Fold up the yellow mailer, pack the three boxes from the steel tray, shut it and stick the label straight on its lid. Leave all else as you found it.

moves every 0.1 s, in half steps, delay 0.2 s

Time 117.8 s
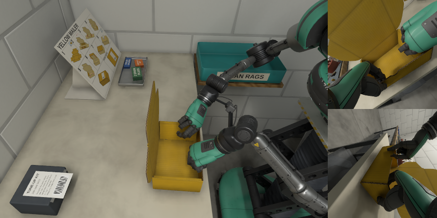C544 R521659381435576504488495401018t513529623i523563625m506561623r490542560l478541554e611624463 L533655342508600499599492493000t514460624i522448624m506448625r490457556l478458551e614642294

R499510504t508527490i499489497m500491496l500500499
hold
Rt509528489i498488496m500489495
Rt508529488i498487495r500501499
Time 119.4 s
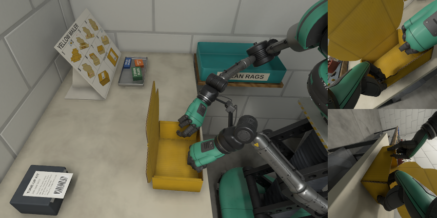C544 R521659382435576504489495401014t514532623i522562624m506560623r490542557l479541552e611623463 L533655342508600499599492493000t514460624i522448624m506448625r490457556l478458551e614642294

hold
Rt510536481i499489495r500500499
Rt510537480i499490496m501486493
Rt509532485i499491497m501487494
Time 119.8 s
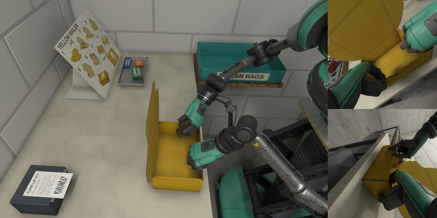C544 R520659382435576505488496401003t514536622i522554622m504555621r489543556l478541551e611623463 L533655342508600499599492493000t514460624i522449624m506449625r490457556l478458551e614642294

R503510493t504514495i500496499m501495498
R503514493500500500500t500499500i500501500m500500499r500500501
R505516493m498501499
Rt501499500i500503500m499502500
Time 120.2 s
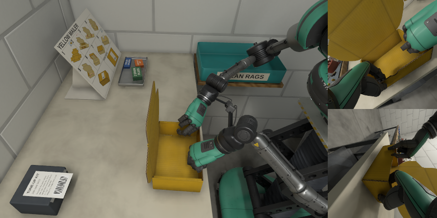C544 R521660382435576505488496401007t512533623i522554623m505555621r490543556l478541551e612624463 L533655342508600499599492493000t514460624i522449624m506449625r490457556l478458551e614642294

Rt502501499i500503500m500503500
Ri500502500m500501501
hold
Rt502503499
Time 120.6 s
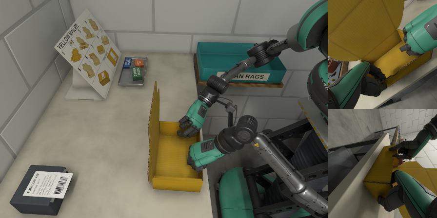C544 R521660381435576505488496401012t512531622i522557623m504558621r490543556l478541551e612624463 L533655342508600499599492493000t514460624i522449624m506449625r490457556l478458551e614642294

Rt502504499
Rt503497502i502504503m502503504r500497510l501498509
R500510500i502503503m502502504
R498510502t502497502i501501502m502500503
R497514505i500496500m501496500l500500502
R497516505i500495500m500494500
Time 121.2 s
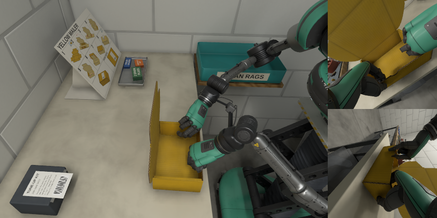C544 R521660381434575504488495401017t515528624i524561625m506560625r490539562l479539559e612624463 L533655342508600499599492493000t514460624i522448624m506448625r490457556l478458551e614642294

R497516505i500495500m500495500
Ri500495500m500495500
Ri500495500m500496500
Rt501510498i499497499m500496498r500501503
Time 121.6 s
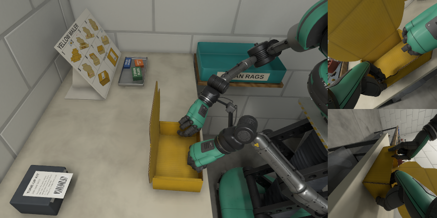C544 R521660381434575504488495401013t515527625i524555626m506554626r490540563l478539559e612624463 L533655342508600499599492493000t514460624i522448624m506448625r490457556l478458551e614642294

Rt502524492i498492496m499490494r500501501l501500498
Rt504537484i496486492m498484489r500501498
Rt505541479i496483490m498481487r500501498l501500497
Rr500501498
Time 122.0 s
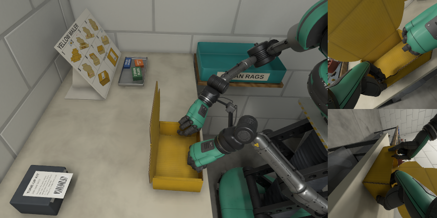C544 R521660381434575504488495401005t515532624i523551624m506552625r490541562l479539559e612624463 L533655342508600499599492493000t514460624i522448624m506448625r490457556l478458551e614642294

Rt505541479i498483491m498480488r500501498l501500498
Rr500501498l501500498
Rm498480488r500501497l500500498
hold
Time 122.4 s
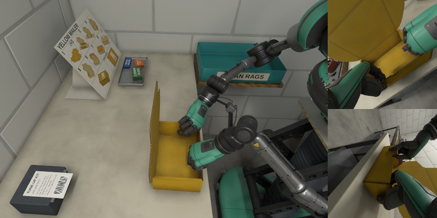C544 R521660381435576505488496401003t515533624i522550624m506551625r490542559l479539556e612624463 L533655342508600499599492493000t514460624i522448624m506448625r490457556l478458551e614642294

Rm498480487r500501498l500500498
hold
Rt506539480i497484492m498481488r500500498l501501498
R498518502t505532486i498488495m498485491
R498522502t503525490i499491496m499488493l500501498
R498526502t503521493i499493498m499490495l500501499
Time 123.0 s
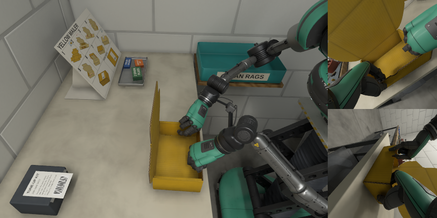C544 R521660381434575505488496401003t514533624i522551624m506552625r490543556l479540553e612624463 L533655342508600499599492493000t514460624i522448624m506448625r490457556l478458551e614642294

R499530504t503518494i498495498m498491496
R497530505t503516495m497493496l500501499
R497530505t503515496i499496498m499493497
R497530505t503514496r500500501
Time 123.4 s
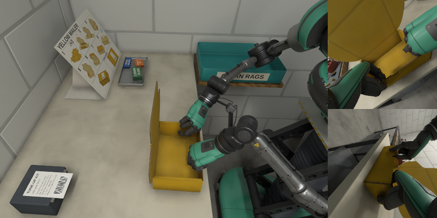C544 R522660381434575504488495401004t513532624i523551624m506552625r490543555l478541551e612624463 L533655342508600499599492493000t514460624i522448624m506448625r490457556l478458551e614642294

R497532505t503513497i500497499m499494498 L502520500
hold
L502522500
Rt503513497
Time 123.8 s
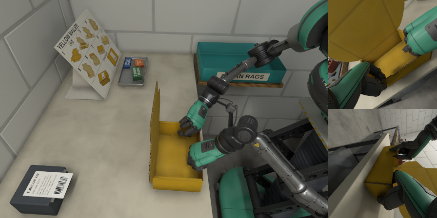C544 R521661381434575504488495401005t513531624i523550624m506551625r489543554l478542551e612624463 L533655342508600499599492493000t514460624i522448624m506448625r490457556l478458551e614642294

hold
Ri499498499
R496506501500500500500t502508498i500499499m500497498r500500501
R495516505t500501500i500499500m500499500
R495524507502500500500t500499500i500501500m500501500r500500499
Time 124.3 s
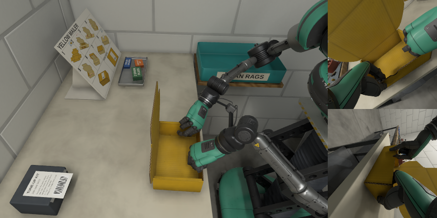C544 R522661381434575504488495401005t513531624i523551624m506551625r489544555l478542551e612624463 L533655342508600500599492493000t514460624i522448624m506448625r490457556l478458551e614642294

Rt500499500m500502500r499500500
Rt500498500i500503500m500502500r500499500
Rt500498500i500503500m500503500r500500501
Rt501494499i501511500m500511500r501499502l501499502
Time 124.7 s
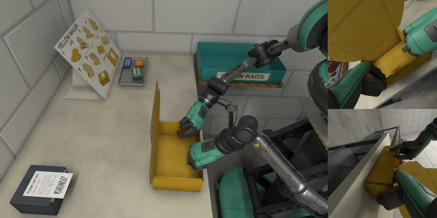C544 R521661381433575505488496401010t512528625i523552624m506553625r489543554l477542550e612624463 L533655342508600500599492493000t515460624i522448624m506448625r490457556l478458551e614642294

Rt502495500i501512501m500512500r501498508l501498505
Rt502499500l501499504
Rt502506500i500500501m500498500r501498515l501499508
R495524507t501510500i500496500r500498511l501499506
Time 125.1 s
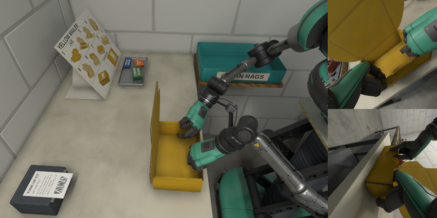C544 R521661381433574505488496401026t514523624i524564625m506565625r490542556l478540554e612624463 L533655342508600500599492493000t515460624i522448624m506448625r490457556l478458551e614642294

R496522509i500495500r500499509
R494522509t500506500i500495500m500495500
R494520509t500500499i500495500m500495500
R494518509t500499500i500495500
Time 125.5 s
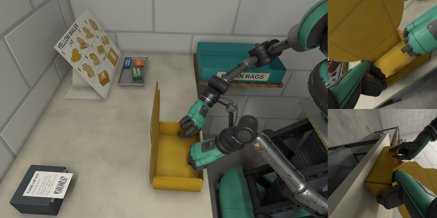C544 R522660382433574504489495401012t515532625i524559625m506559625r490540560l478539560e613624464 L533655342508600499599492493000t515460624i522448624m506448625r490457556l478458551e614642294

Ri500495500m500495500
Ri500495500m501500500
Rt501513496i498494497m500494497r500500504l501500499
R493520507501502496500t503529488i496487493m499487492r500501501l501500497
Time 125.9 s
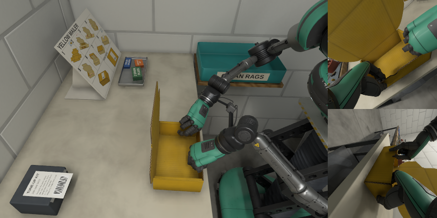C544 R522660382433574504489495401009t515531625i525554626m507556626r490540562l478539560e613624464 L533655342508600500599492493000t515460624i522448624m506448625r490457556l478458551e614642294

Rt506540478i495481489m498481488r500501499
Rt506539479i496481490r500501498
Rt506539479i496481490m498481489r500501498l501501497
Rr500501498
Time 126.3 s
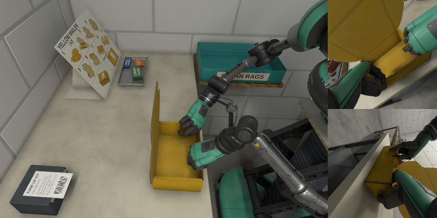C544 R522660382434575505488496401003t515535623i522553624m506554624r489543560l479539557e613624464 L533655342508600500599492493000t515460624i522448624m506448625r490457556l478458551e614642294

hold
Rr500500498l500500498
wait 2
R495518507t505534483i496484493m499484491r500500499l500501498
R497524507t504527488i497488495m499487493r500500499
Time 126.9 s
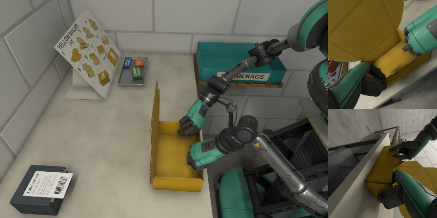C544 R522660382434575505488495401003t514535623i524552624m506554624r490543557l478540554e613624464 L533655342508600500599492493000t515460624i522448624m506448625r490457556l478458551e614642294

R495528507t503521492i498491496m499490495l500501498
R495530507t503518494i500492497m500491496
R495530507t503516495i499493497m502493497l500501499
R495532507t503514496i499494498
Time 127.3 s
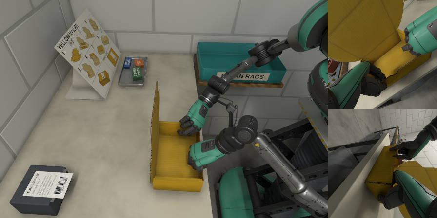C544 R522661382434575504488495401004t513534623i523553625m505554624r490544556l478541552e613624464 L533655342508600500599492493000t515460624i522448624m506448625r490457556l478458551e614642294

Rt503513496m500494498
R498534509t503513496i499495498m500495498 L500524498
Rt503512496
Ri500496498
Rt503512497 L500524498499500496500
Ri499496499
Rt502511497 L500522498
Rt502510498i499497499m500496499
